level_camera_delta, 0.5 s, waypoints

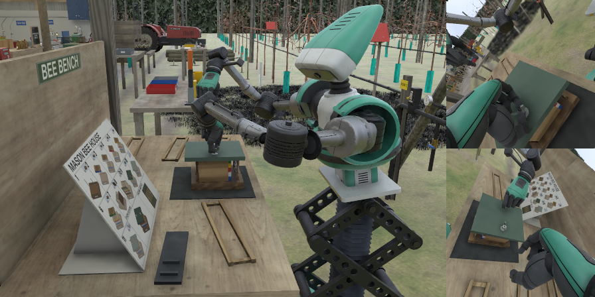R -43 321 1529, 0 100 0, -35 0 -94, 21, tips 15 22 125, 15 72 126, 6 43 74, -10 40 66, -21 39 59. L -29 420 1282, -9 99 11, -27 8 -96, 3, tips 18 -34 106, 18 -58 108, 6 -45 62, -10 -43 55, -22 -42 51. Base. Camera 547, 0 30 95, 100 0 0

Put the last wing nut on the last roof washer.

R500500500500500500501t500500500i500500500m500500500r500500500l499500500 L499503500500500500497t500497498i501505497m500500500r500501500l500500500
